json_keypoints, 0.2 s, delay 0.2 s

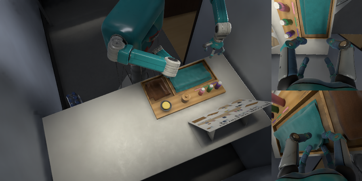R 311 -44 59, 57 -9 -82, -77 29 -57, 40, tips 0 -27 123, 27 0 123, 0 27 123, -27 0 123. L 512 122 250, 0 0 -100, -99 -10 0, 69, tips 0 41 123, 41 0 123, 0 -41 123, -42 0 123. Base. Camera 519 -799 1355, -26 36 -90, 87 48 -6
{"right": {"points": [243.1, -32.9, 156.8, 334.1, -53.0, 75.5, 288.1, -35.5, 41.6], "thumb": [0.0, -26.5, 123.2], "index": [26.8, 0.0, 123.4], "middle": [0.0, 26.6, 123.3], "ring": [-26.8, 0.0, 123.1]}, "left": {"points": [511.6, 121.7, 369.9, 467.6, 117.5, 249.8, 556.5, 126.5, 250.1], "thumb": [0.0, 41.5, 123.0], "index": [41.3, 0.0, 122.8], "middle": [0.0, -41.3, 122.8], "ring": [-41.7, 0.0, 122.8]}, "base": [0.0, 0.0, 0.000]}

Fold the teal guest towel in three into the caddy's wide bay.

{"right": {"points": [238.6, -39.9, 194.9, 319.6, -57.3, 103.1, 269.3, -40.7, 75.1], "thumb": [0.0, -26.6, 123.2], "index": [27.1, 0.0, 123.3], "middle": [0.0, 27.0, 123.3], "ring": [-27.1, 0.0, 123.1]}, "left": {"points": [511.6, 121.8, 370.0, 467.4, 117.6, 249.8, 556.8, 126.6, 250.2], "thumb": [0.0, 41.7, 123.0], "index": [41.7, 0.0, 122.8], "middle": [0.0, -41.7, 122.8], "ring": [-42.1, 0.0, 122.9]}, "base": [-0.1, 0.0, 0.000]}
